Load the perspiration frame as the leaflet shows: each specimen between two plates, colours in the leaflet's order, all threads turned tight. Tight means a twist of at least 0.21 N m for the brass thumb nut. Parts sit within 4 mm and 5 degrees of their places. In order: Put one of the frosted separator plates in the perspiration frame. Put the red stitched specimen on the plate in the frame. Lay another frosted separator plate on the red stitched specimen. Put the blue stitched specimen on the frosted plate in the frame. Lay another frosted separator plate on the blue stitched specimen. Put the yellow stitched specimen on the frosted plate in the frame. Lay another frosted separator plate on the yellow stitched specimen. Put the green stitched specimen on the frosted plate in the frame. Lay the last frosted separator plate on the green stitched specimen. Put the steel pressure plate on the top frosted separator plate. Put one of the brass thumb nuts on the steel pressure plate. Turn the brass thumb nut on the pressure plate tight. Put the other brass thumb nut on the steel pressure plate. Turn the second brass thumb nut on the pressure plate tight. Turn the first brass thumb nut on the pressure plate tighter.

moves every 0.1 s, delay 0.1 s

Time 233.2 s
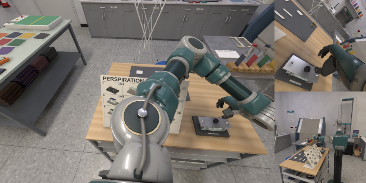C550 R608626327514598513509486599043t515518624i524576625m506576625r490540566l479539559e543556343 E414550

R513489546509499488500
R513490547509499489500
R512491548508499490500
R511493549506498492500
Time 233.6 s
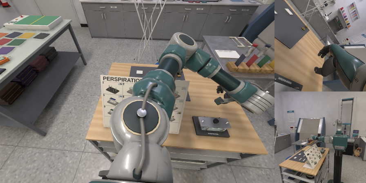C550 R614622347528593524504473596044t515518624i524576625m506576625r490540566l479539559e536556346 E414550

R508496550504498495500
R504499550
R500502551500500501500
R493505551499502504500
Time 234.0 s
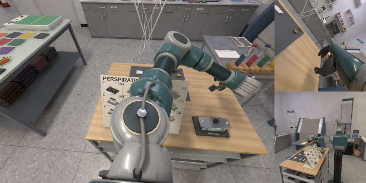C550 R617621369530591528502471596044t515518624i524576625m506576625r490540566l479539559e532555348 E414550

R487507550497504506500
R480509547496505508500
R476510545496507509500
R472511543495508509500
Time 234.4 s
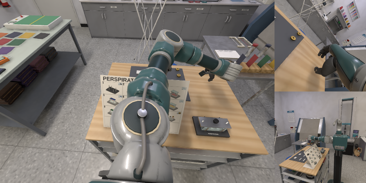C550 R610625389521595521512476596044t515518624i524576625m506576625r490540566l479539559e525555351 E414550

R469511541494509509500
R467512539494510509500
R467514537494510509500
R467515535493510509500
